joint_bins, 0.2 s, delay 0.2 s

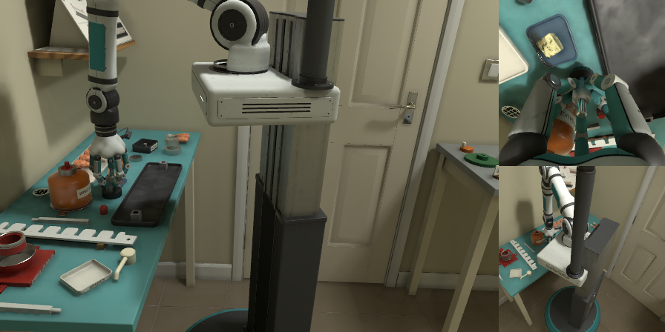R joints 29 54 119 -1 6 -119, 405 -189 52, 0 0 -100, -2 100 0, 24, tips 0 -20 145, 19 -6 146, 11 16 146, -12 16 145, -19 -6 146. Torso joints 911. Base. Camera 272 965 591, -23 -89 -40, -97 23 5

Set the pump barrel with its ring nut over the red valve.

128 112 135 138 138 104 14 128 128 128 128 128 128 128 128 128 128 128 128 128 128 128 128 128 128 128
